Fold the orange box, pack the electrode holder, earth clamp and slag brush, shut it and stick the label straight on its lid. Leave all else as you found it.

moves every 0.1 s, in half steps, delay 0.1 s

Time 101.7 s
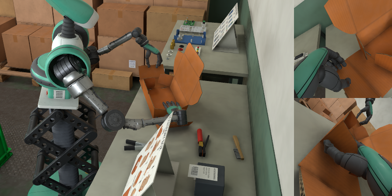C529 R535742635509589545472459587071t590564581i528648590m505653602r482645597l460623585e464700568 L510711730500599483400500502032t515477625i521431626m504430625r488430622l472427609e411700748

L497594500500486500500
Rt499501500l499500500 L498582496503490500500
Rt498501500i499502497 L499574494504490501500
Ri497500500l499499501 L501572496504490501500
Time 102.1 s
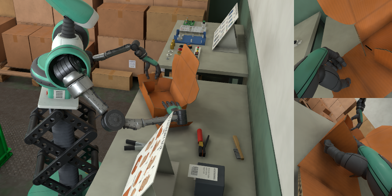C529 R535742635509589545472459587071t589566581i529651587m505653602r482645597l460623585e464700568 L510728730501599484400500494032t515477625i521431626m504430625r488430622l472427609e404705744

Ri495498503 L501566496504492501500r500499500
Rt499501500i495494509l500499501 L501542496503496500500
Ri496489514l501500500 L500518497
Rt499500500i499489513l502500499
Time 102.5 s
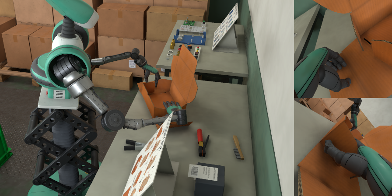C529 R535742635509589545472459587068t587566581i524646595m505653602r482645597l460622586e464700568 L510737729502599486401500490031t515477625i521431626m504430625r488429622l472427609e402708741

Ri503489512l502501498
Ri507492507l502502498
Ri509499500l500501499 L497498500497500500500m501500501
Ri508505493l499498503 L489492504493504500500
